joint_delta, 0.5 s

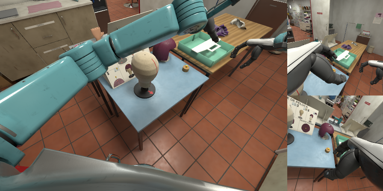R joints 72 36 -36 46 74 -70 -22, 651 -355 355, -1 22 -98, 94 33 7, 60, tips 15 10 124, 21 84 125, 4 84 125. L joints 80 0 -65 83 26 -68 105, 581 -155 504, 27 -71 -65, -96 -25 -12, 60, tips 15 -9 124, 21 -84 126, 4 -85 125. Torso joints 403. Base. Head 10 54. Camera 111 12 710, 58 10 -81, 17 -98 0

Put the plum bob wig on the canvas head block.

R500500500499500500499501t500500500i500500500m500501499 L500500500499500500500499t500501500i500500500m500500500 B512471525
